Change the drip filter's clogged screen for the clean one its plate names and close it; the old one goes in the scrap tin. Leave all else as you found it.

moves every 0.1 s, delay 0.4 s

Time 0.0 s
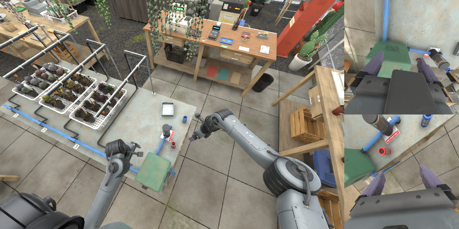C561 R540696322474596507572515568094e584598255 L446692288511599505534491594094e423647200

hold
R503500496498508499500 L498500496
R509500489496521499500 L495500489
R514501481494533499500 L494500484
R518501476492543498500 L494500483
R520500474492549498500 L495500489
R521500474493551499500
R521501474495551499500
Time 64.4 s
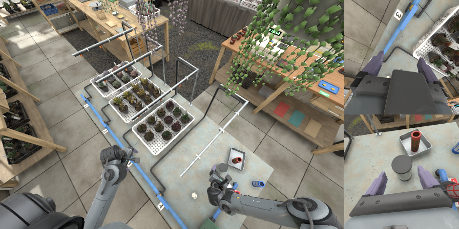C561 R581721269545567559579500439084e606611226 L444689283511599505535491593094e424641194

R474504482494464502500e518491472
R473506480494461500500e517492469
R473507478494460500500e515491471
R474510477495460500500e511494474
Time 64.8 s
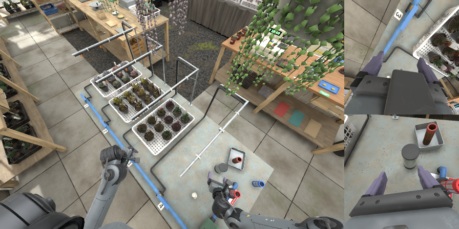C561 R571718261517575564597500474084e613609215 L444689283511599505535491593094e424641194

R475512476497460500500e506499478
R476515475500459501500e502504482
R477518474502460503500e497509487
R480520474503463504500e494513492
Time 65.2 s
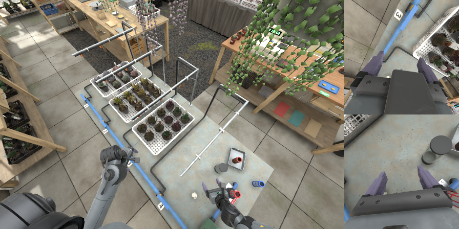C561 R559722252480580557594499533084e619606202 L444689283511599505535491593094e424641194

R483519476503468505500e492513503
R486515480502474505500
R489511485502480504500
R494508491501488502500
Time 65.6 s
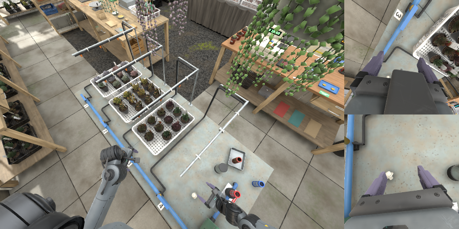C561 R549729241449578537559500581084e619610196 L444689283511599505535491593094e424641194

hold
hold
hold
hold
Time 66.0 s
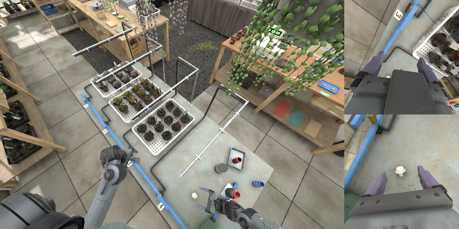C561 R544734234435573522531500595084e615614202 L444689283511599505535491593094e424641194

R495508501501501504472
R490515501502503506500
R488518501502503506500
R492518502501502504500
R495515503
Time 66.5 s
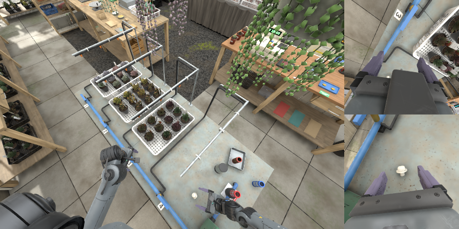C561 R544736234434572522532500595084e614615202 L444689283511599505535491593094e424641194

R496511502
R498506500
R500502500
hold
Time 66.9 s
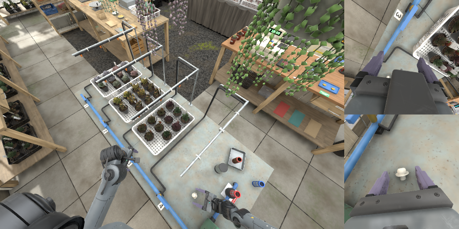C561 R539743235430567525534500594056e607623201 L444689283511599505535491593094e424641194

hold
hold
R500500500500500500476
hold
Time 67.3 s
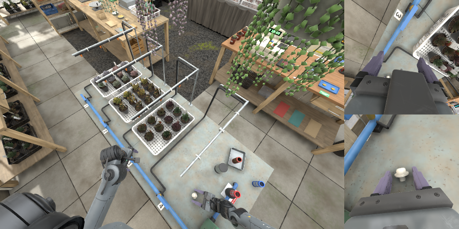C561 R539745235430567525534500594056e606625202 L444689283511599505535491593094e424641194

hold
hold
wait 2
R501495500499500496500
R502485499496499489495
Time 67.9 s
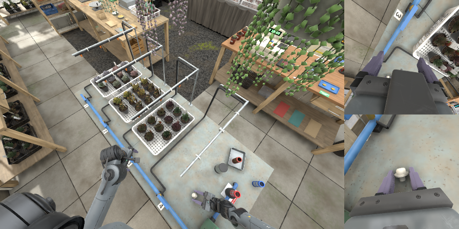C561 R539745235430567525535500594037e606625202 L444689283511599505535491593094e424641194

R506479501493497481500
R510479503491494474500
R513484505491491471500
R516491509492490470500
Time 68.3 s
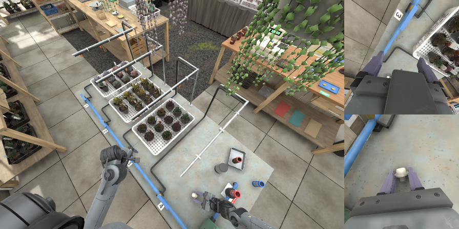C561 R539742235436573523534500594036e609621203 L444689283511599505535491593094e424641194

R519496511493490469500e483499535
R520498513494490468500e474507535
R520499513495490469500
R520498515497489468500
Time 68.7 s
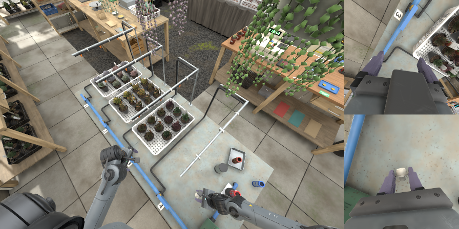C561 R545735237470595507523500597036e612611216 L444689283511599505535491593094e424641194

R520498516498489468500
R518499516499490468500
R517503514501491468500
R514508511502492469500
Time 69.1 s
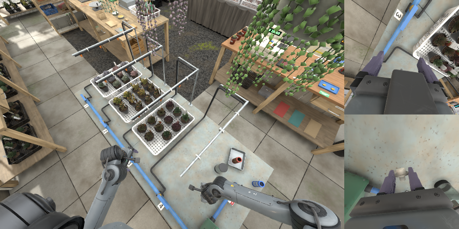C561 R554734243517599499507500600036e598615231 L444689283511599505535491593094e424641194

R509513508502493472500
R504518505502495477500
R501520501502497484500e446527476
R500518499502499491500e470519478
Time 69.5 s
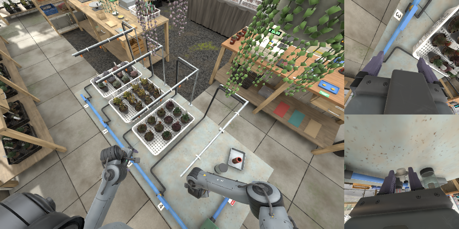C561 R562736249559580505492500600036e571626240 L444689283511599505535491593094e424641194

R502513498501500496500e486511486
R500506500
hold
R500501499
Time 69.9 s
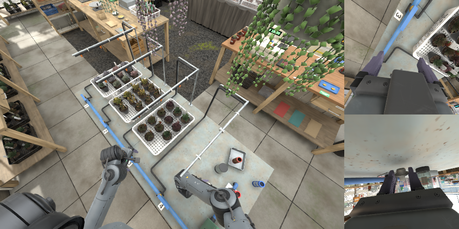C561 R564744250578562510487500599036e548637232 L444689283511599505535491593094e424641194

hold
hold
hold
R500500500500500500520
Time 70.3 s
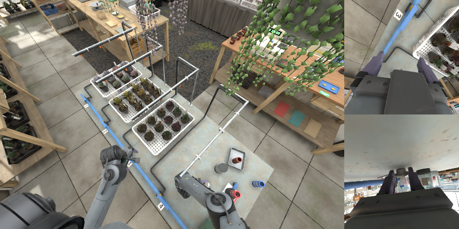C561 R564745250578562510487500599036e547638231 L444689283511599505535491593094e424641194

hold
hold
hold
hold
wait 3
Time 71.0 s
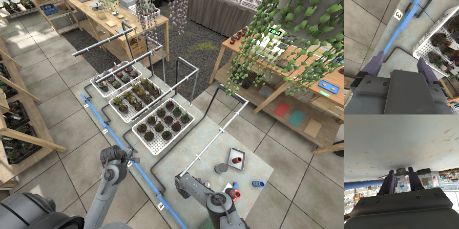C561 R564745250578562510487500599050e547638231 L444689283511599505535491593094e424641194

R498496499501500502500
R494485499504501508500
R492476499508505513500
R495476498516513517500
R496480497523521521500
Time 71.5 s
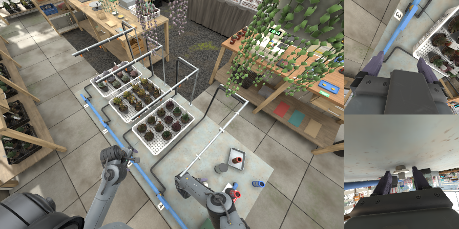C561 R564745250578562511487500599056e549638231 L444689283511599505535491593094e424641194

R499485496526526522500
R501489496526530522500
R501492495523532522500
R501494496521533522500
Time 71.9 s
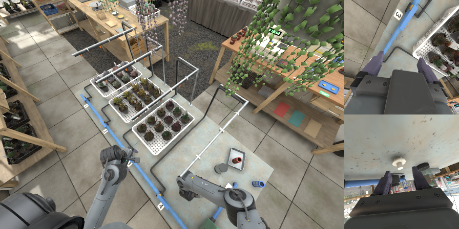C561 R560736249564575514503479598056e573631233 L444689283511599505535491593094e424641194

R501495496520534522500
R501495496518534523500
R501496496516534524500
R500497498513534524500
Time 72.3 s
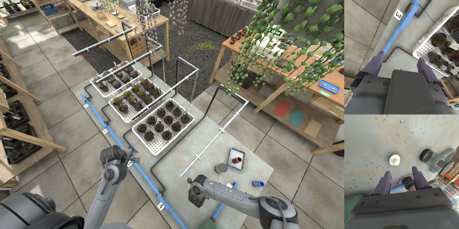C561 R561731248545587520554456571056e595623226 L444689283511599505535491593094e424641194

R499499498510531523500
R498500499508526520500
R499502500506521516500
R498502500504515513500
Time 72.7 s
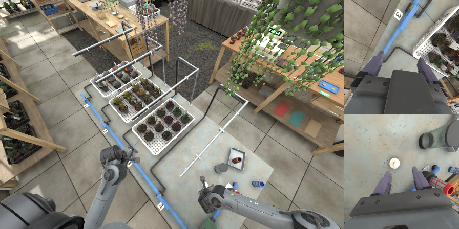C561 R561729246525593525593469521056e609614216 L444689283511599505535491593094e424641194

R499501501502508507500
hold
hold
hold
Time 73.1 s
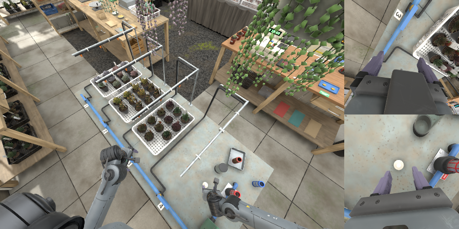C561 R560729246509595529598496482056e615612207 L444689283511599505535491593094e424641194

hold
hold
R500511503500500500486
R499522506
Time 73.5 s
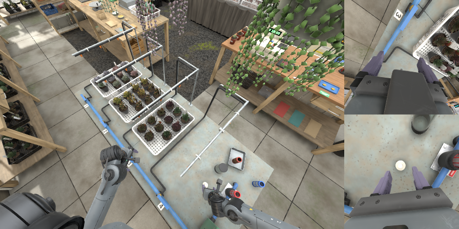C561 R560729246507595530597500478056e615612206 L444689283511599505535491593094e424641194

R498525507
R499523507
R500518505
R500513503
R500507502
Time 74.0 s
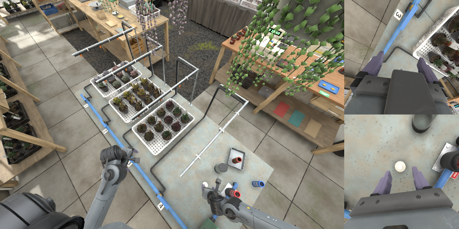C561 R560735248507595530597500478056e611616209 L444689283511599505535491593094e423641194

hold
hold
hold
hold
